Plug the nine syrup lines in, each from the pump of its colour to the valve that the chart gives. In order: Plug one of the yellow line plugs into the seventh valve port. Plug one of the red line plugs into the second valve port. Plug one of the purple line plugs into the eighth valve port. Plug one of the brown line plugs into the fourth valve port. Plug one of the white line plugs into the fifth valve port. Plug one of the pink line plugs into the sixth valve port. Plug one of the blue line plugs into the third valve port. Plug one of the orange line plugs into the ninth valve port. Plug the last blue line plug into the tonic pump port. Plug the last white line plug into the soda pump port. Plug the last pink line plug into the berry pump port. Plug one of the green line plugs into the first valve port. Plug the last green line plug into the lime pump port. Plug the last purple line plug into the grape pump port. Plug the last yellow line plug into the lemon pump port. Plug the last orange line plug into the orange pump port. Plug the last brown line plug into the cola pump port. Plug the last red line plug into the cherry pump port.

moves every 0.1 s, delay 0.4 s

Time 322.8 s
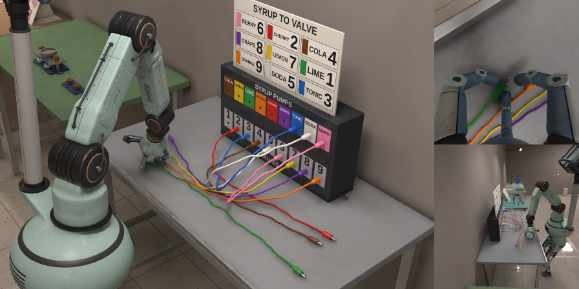C532 R436772666474589537544477586030t500477632i519511632m480511632e442634616

R497493497
R501490500
R502493501
R501498501
hold
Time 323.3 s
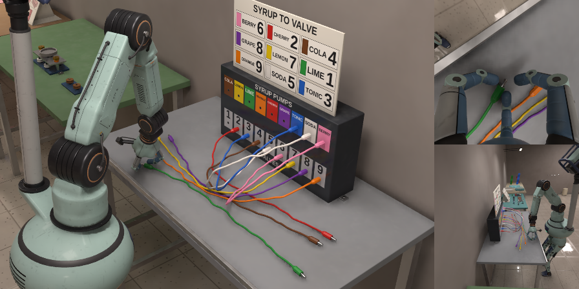C532 R432771663474589537545477586030t500477632i519511632m480511632e440632614

hold
R502482499502495501500
R506466497503489503500
R516467490503486503500
R524479484503486503500
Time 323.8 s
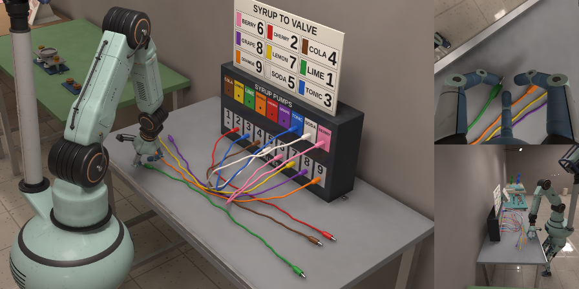C532 R432769663474589537544477586030t500477632i519511632m480511632e439631613

R523494484502487503500
R518506488502489503500
R510511493501493502500
R504510498500496501500
R501509499500498500500
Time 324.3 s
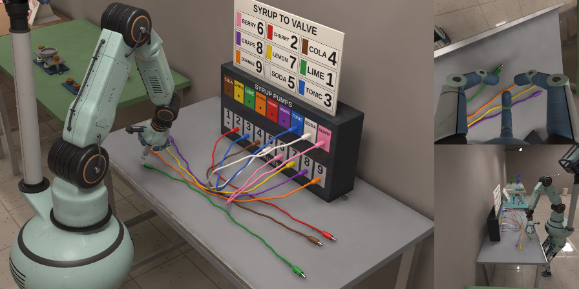C532 R440756657461585535525473593030t500477632i519511632m480511632e443626602

R501508500
hold
R500501500
hold
hold
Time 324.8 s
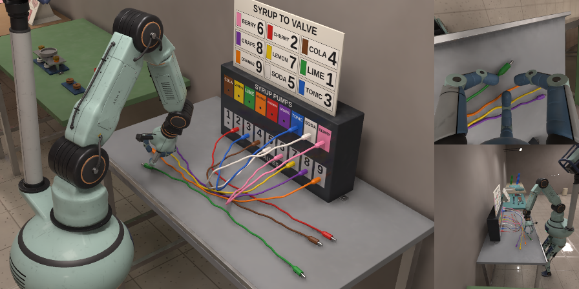C532 R443761655457584533518473594030t500477632i519511632m480511632e448630605

R497505503500499500500
R493510505500497500500
R492512507500496500500
R492512506500496500500
R492512506500497500500
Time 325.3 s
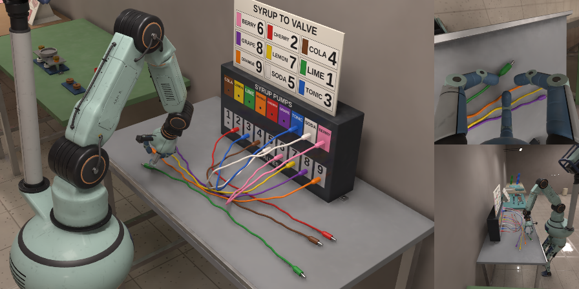C532 R442763656457584533518473595030t500477632i519511632m480511632e449631606

R493511506500497500500
R494510505500497500500
R495510503500498500500
R498509502
R500507500
